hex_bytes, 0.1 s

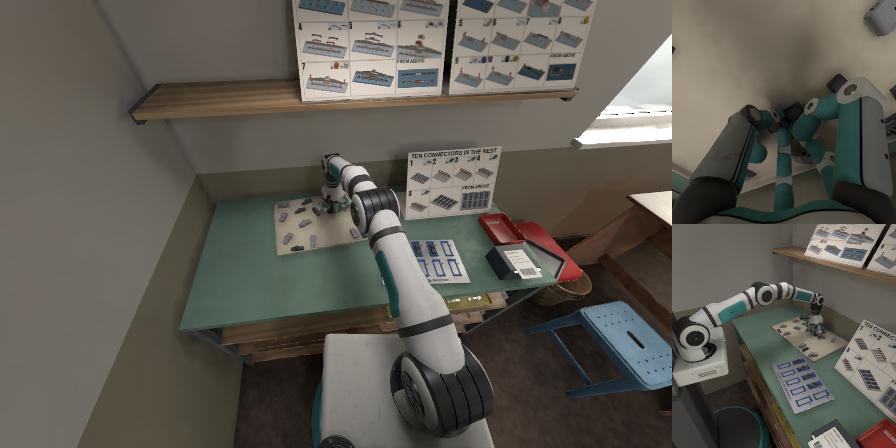R -12 770 742, 0 100 0, -28 0 96, 13, tips 0 -15 148, 25 -8 108, 8 11 147, -8 12 147, -25 -9 108. Base. Camera 794, 0 77 64, 100 0 0

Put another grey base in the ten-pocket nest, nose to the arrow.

800800800800800800FFF800800800800800800800800800800800800800800800800800800
